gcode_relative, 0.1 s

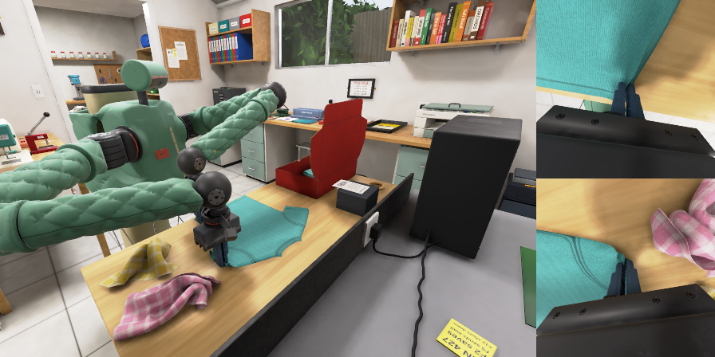R 681 -411 14, 0 1 -100, -37 -93 -1, 5. L 498 -258 14, 0 0 -100, -36 -93 -1, 5. Base. Camera 1003 -838 468, -36 85 -39, 92 38 -2

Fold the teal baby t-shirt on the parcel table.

T1 G91 G1 X0.4 Y0.9 Z3.9 A-0.5 B0.1 C0.0 S5.0
T2 G91 G1 X0.2 Y-0.1 Z0.9 A-0.4 B0.6 C0.0 S4.8
